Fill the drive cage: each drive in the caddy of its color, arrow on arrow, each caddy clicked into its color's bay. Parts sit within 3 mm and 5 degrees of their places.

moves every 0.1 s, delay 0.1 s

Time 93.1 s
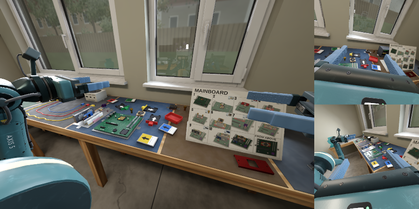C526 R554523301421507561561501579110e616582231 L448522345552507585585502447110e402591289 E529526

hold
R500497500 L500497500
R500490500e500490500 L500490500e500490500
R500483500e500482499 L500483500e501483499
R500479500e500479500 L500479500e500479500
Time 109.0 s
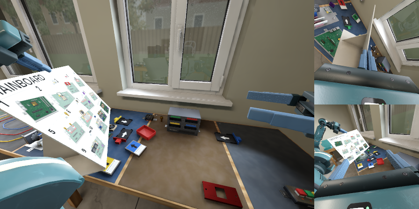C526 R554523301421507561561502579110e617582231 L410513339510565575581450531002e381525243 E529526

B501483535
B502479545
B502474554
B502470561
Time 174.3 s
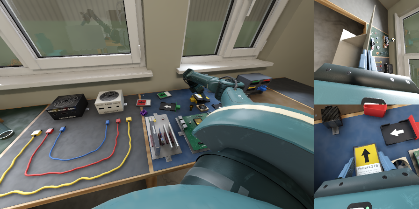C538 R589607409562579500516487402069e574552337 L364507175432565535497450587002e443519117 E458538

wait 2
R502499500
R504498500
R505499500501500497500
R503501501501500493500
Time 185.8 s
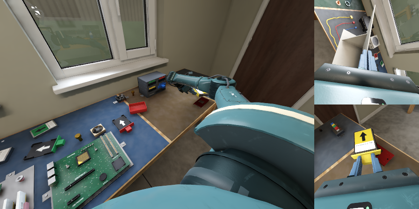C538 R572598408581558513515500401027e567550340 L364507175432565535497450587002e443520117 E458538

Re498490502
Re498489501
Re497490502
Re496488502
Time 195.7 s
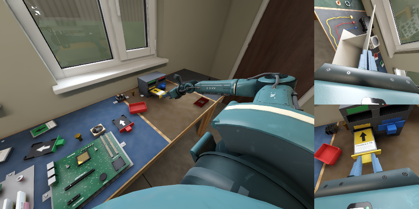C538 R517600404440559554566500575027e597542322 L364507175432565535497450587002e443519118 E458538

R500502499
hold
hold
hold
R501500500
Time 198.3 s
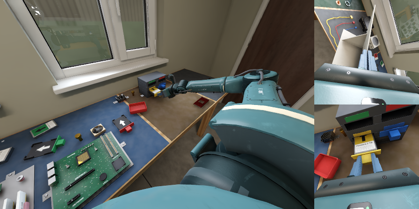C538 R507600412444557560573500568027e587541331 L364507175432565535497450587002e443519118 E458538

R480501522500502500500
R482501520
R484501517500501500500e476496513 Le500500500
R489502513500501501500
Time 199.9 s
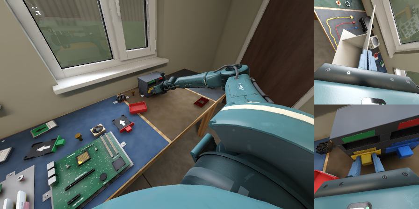C538 R497601422446557561575500566040e574540338 L364507175432565535497450587002e443519117 E458538

hold
R498498501
R501498498
R505496494501500500500
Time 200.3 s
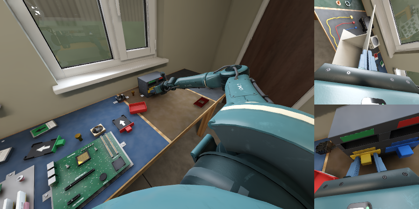C538 R497601422445556562575501566040e575540338 L364507175432565535497450587002e443519117 E458538

R511491488
R514485483499499499500
R511474484497496498500
R508465487496493496500
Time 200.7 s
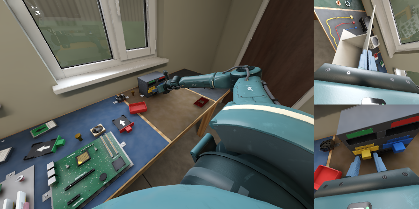C538 R502594416445558560574500568040e583539333 L364507175432565535497450587002e443519117 E458538

R508460489495491494500
R511460490494489492500
R515463492493488491500
R519467493493487491500
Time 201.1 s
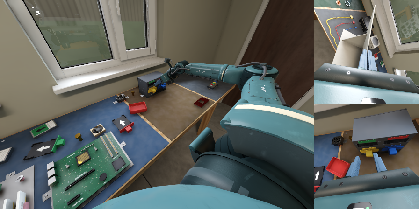C538 R507577411444569545562500578040e587536331 L364507175432565535497450587002e443519118 E458538

R522474494494487491500
R525479496494487490500
R527484497494488490500
R528488498495488490500
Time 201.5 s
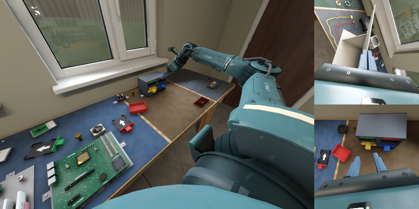C538 R518567409447580527546500589040e586534331 L364507175432565535497450587002e443519117 E458538

R530492499496488489500
R531496499496488489500e491490505
R533501500496488488500e491489503
R533507500497488488500e491493505
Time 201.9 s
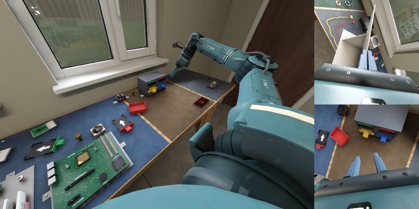C538 R531565408457589513528500596040e582530333 L364507175432565535497450587002e443519117 E458538

R531514500498488489500
R527520500498489490500
R520520500499492492500
R511515500499495495500
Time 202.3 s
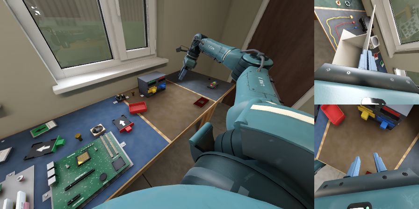C538 R543572408469595504512500599040e580530334 L364507175432565535497450587002e443519117 E458538

R505508499
hold
R501500500
hold
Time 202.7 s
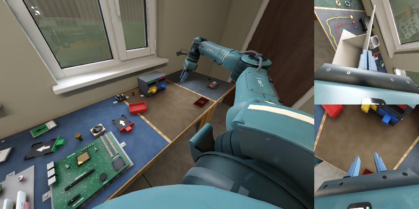C538 R544574408471596503511500599040e580530335 L364507175432565535497450587002e443519117 E458538

B500500501
B498501509
B495503525
B492504541
B490505554
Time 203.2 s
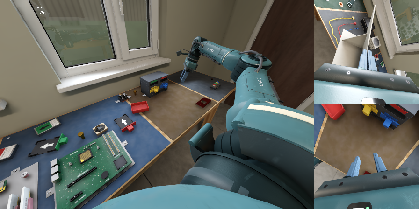C538 R544574408470595503511500599040e578530335 L364507175432565534497450587002e445519116 E458538

B489506562
B488507565
R500500500 B489506562
B490505553
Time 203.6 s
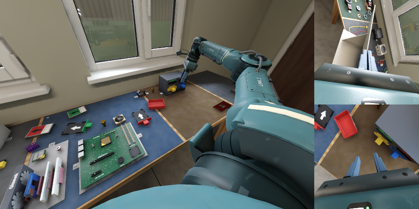C538 R544574408471596503511500599040e578530336 L364507175432565535497450587002e446520115 E458538

B492504541
B496503525
B499501511
B501500512
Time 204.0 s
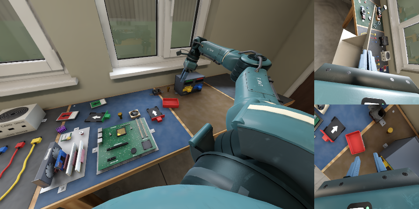C538 R544574408471596503511500599040e580530335 L364507175432565535497450587002e443520118 E458538

B501501526
B502503544
B502504556
B503504563
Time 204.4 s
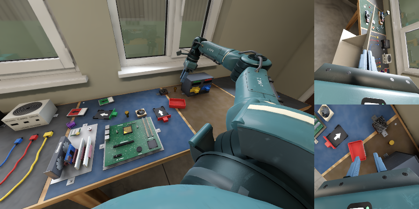C538 R544574408470595503511500599040e577530336 L364507175432565535497450587002e445519116 E458538

B503504565
B502504561
B502504551
B501503538
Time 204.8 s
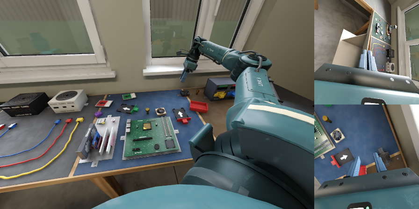C538 R544574408471596503511500599040e578530336 L364507175432565535497450587002e445519116 E458538

B501501522
B501500510
B503498514
B506496530
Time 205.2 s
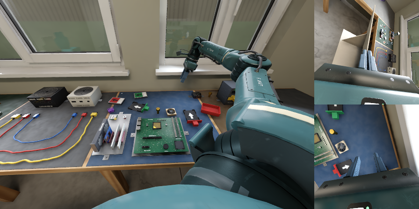C538 R544574408471596503511500599040e579530336 L364507175432565535497450587002e444519117 E458538

B509495547
B512494559
B513494564
B513493564
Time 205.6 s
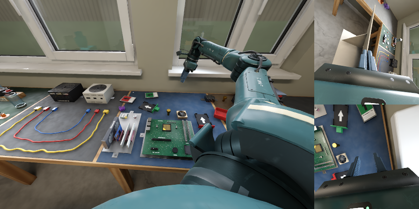C538 R544574408470595503511500599040e577530337 L364507175432565535497450587002e445520117 E458538

B512494558
B510495549
B507497535
B503498518
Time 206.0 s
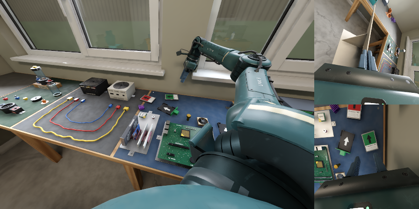C538 R544574408471596503511500599040e579530336 L364507175432565535497451587002e444519117 E458538

hold
hold
hold
hold
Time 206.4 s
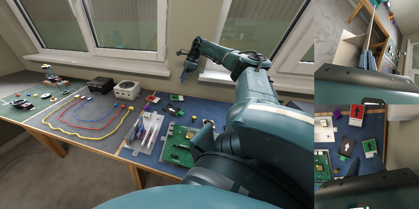C538 R544574408471596503511500599040e580530335 L364507175432565535497450587002e443519117 E458538

hold
R500501500
R500505500
R499512500500500500540
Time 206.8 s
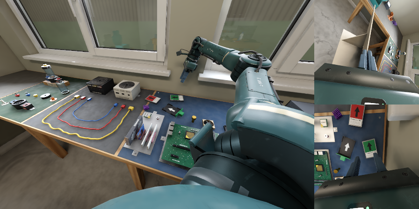C538 R544575408471596503511500599040e580531335 L364507175432565535497450587002e443519118 E458538

R498521500500500500540
R497529500500499499539
R497534500
R497536500
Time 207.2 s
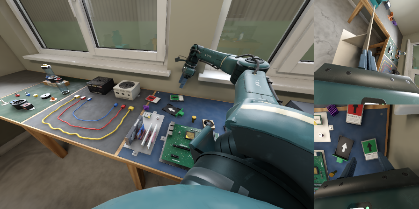C538 R543587408472596503510500600072e580534335 L364507175432565535497450587002e443519117 E458538

R497535500
R497532500499499499500
R498524500
R498515500500500500500
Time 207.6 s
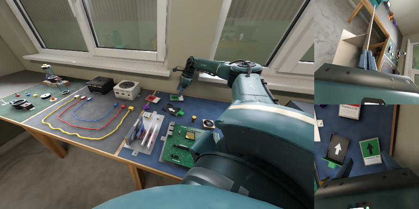C538 R542600408473596502509501600084e578537336 L364507175432565535497450587002e443519117 E458538

R500507499
hold
hold
hold
R499506504
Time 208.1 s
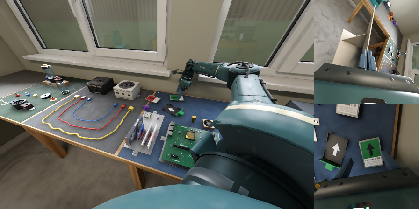C538 R542602408472596502509500600084e579537336 L364507175432565535497450587002e443519117 E458538

R498513508
R497520509500501500500
R498523508
R499520504
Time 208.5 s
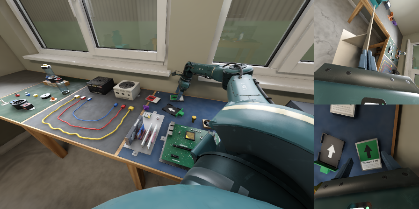C538 R541608411473596503510500599084e573540339 L364507175432565535497450587002e443519117 E458538

R500513501
R500506500
hold
hold
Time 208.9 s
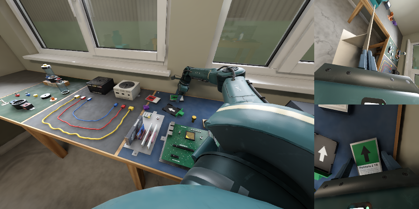C538 R541613412473596503510500599084e572542339 L364507175432565535497450587002e443519117 E458538

R500500501500500500460
R500500501500500500460
R500500500500500500460
R500500499500500500460
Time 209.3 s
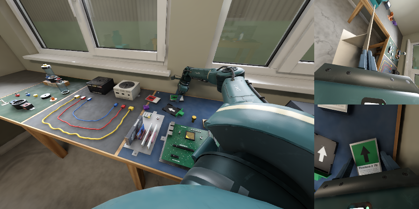C538 R541613412473596503510500599071e571542339 L364507175432565535497450587002e443519117 E458538

R501500500500500500490
R500500500500500500490
R500499500500500500490
R500494500
R500486500
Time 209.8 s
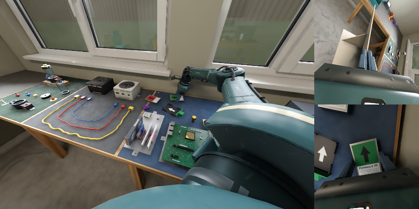C538 R541613412473596503510500599069e572541339 L364507175432565535497450587002e443519117 E458538

R500476500
R501469500e504486497
R500473500
R500482500
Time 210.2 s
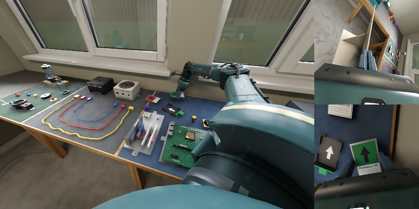C538 R541602412473596503510500599069e574537338 L364507175432565534497450587002e443519117 E458538

R500492500
R501497500
hold
hold
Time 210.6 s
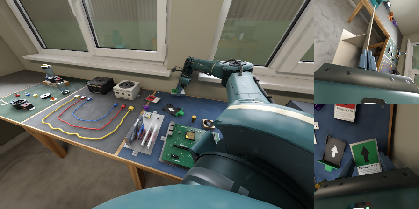C538 R541599412473596503510500599069e574536338 L364507175432565535497450587002e443519117 E458538

R499492498
R497483496
R493473490
R489466483500501500500
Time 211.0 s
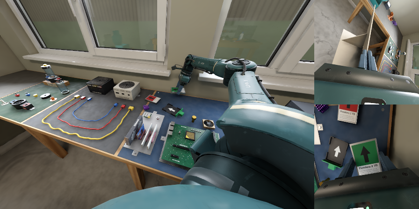C538 R539593409472596503510500599069e577534337 L364507175432565534497451587002e443519117 E458538

R485465476
R481467470500501500500
R477471466
R475475463500501500500
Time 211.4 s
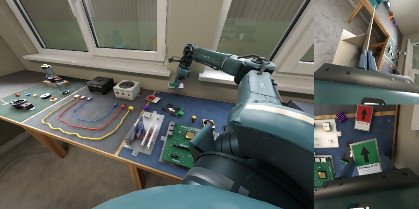C538 R531579397473596503512500599069e585533332 L364507175432565534497450587002e443519117 E458538

R473479462
R472481462500501500500
R471483462
R470485462
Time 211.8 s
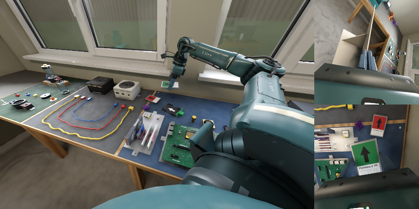C538 R518570380473596505513499599069e588533330 L364507175432565534497450587002e443519117 E458538

R468488462499501500500e494491503
R466490463e491489505
R464493467500501500500e487488507
R463498471500501500500
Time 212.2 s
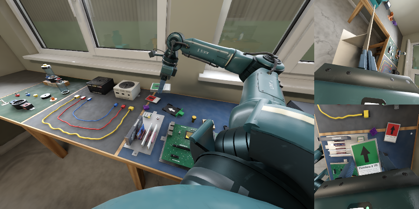C538 R503566365473596505515499599069e584528332 L364507175432565535497450587002e443519117 E458538

R464504481500502500500
R465512491
R471523503499501500500
R479531511499502501500
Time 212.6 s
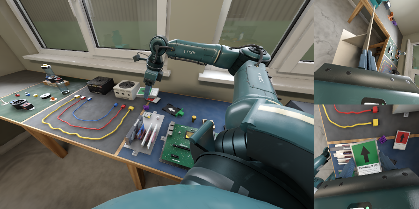C538 R488571360474597505517500599069e574525337 L364507175432565535497450587002e443519118 E458538

R487536513500502501500
R493537512
R497529509e495505503
R499519505e496502502
